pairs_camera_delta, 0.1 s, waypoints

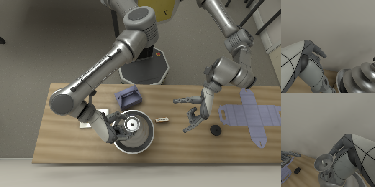R -34 117 540, 75 1 66, 25 92 -30, 21, tips 14 24 134, 18 72 135, 7 49 68, -11 46 60. L 159 87 597, -79 38 48, -27 -92 29, 73, tips 9 10 133, 16 -112 134, 7 -47 80, -11 -44 72. Camera 845, 4 -36 -93

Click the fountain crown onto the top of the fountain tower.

R: position x=+0 y=+0 z=+1 rotation rx=+0.6 ry=-0.2 rz=+0.0 grip=-12 thumb thumb_x=+0 thumb_y=-1 thumb_z=+0 index index_x=+1 index_y=+0 index_z=+0 middle middle_x=+0 middle_y=+0 middle_z=+0 ring ring_x=+0 ring_y=+0 ring_z=+0 | L: position x=+0 y=+0 z=+0 rotation rx=-0.2 ry=+0.0 rz=+0.0 grip=-1 thumb thumb_x=+0 thumb_y=+0 thumb_z=+0 index index_x=+0 index_y=+0 index_z=+0 middle middle_x=+0 middle_y=+0 middle_z=+0 ring ring_x=+0 ring_y=+0 ring_z=-1
